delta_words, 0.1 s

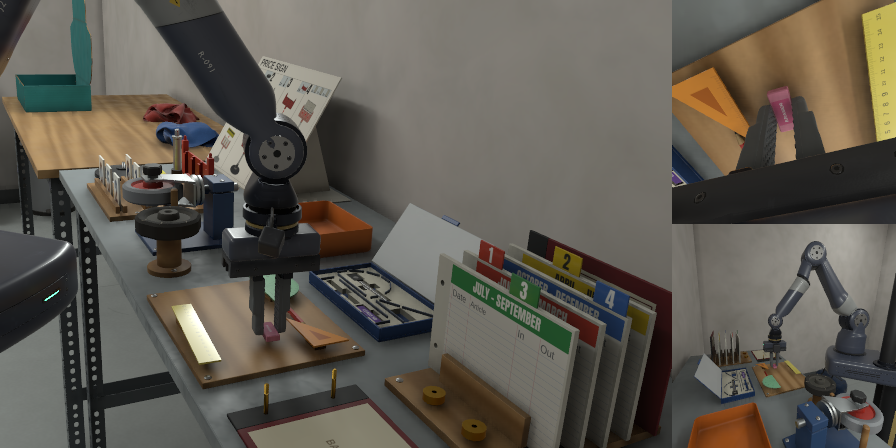R -62 399 813, 0 100 0, -93 0 -36, 17. Base. Camera 426, 2 31 95, 100 -5 0

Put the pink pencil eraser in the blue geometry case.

R right 22 up 14 away 11 ccw 1 close 3 B500500500
